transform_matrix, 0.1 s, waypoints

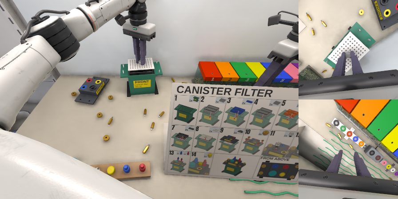R 630 -216 191, 0 -1 -100, 78 -62 0, 40. L 623 278 174, 0 0 -100, 17 98 0, 17. Base. Head 23 49. Camera 142 30 510, 61 26 -75, 39 -92 0
right matrix: 0.622 0.783 -0.003 0.630 0.783 -0.622 -0.009 -0.216 -0.009 0.003 -1.000 0.191; gripper: 0.040
left matrix: -0.985 0.174 0.004 0.623 0.174 0.985 0.000 0.278 -0.004 0.001 -1.000 0.174; gripper: 0.017
base: 0.000 0.000 0.000
head: 0.400 0.849

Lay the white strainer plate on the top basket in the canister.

right matrix: 0.621 0.783 -0.006 0.629 0.783 -0.621 -0.007 -0.216 -0.009 0.000 -1.000 0.191
left matrix: -0.985 0.174 0.004 0.623 0.174 0.985 0.000 0.278 -0.003 0.001 -1.000 0.165; gripper: 0.013
head: 0.391 0.849
